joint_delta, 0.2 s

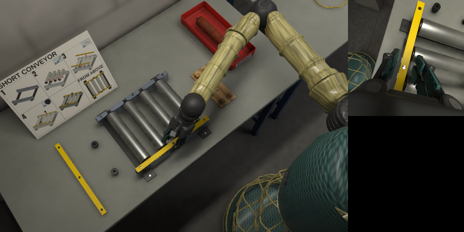R joints 86 46 88 125 76 64 23, 633 -25 96, 22 37 -90, 85 -52 0, 42. Torso joints 625. Base. Camera 457 398 1371, 15 -38 -91, -94 -35 -1

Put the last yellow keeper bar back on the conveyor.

R502500501500503501500500 B500500500
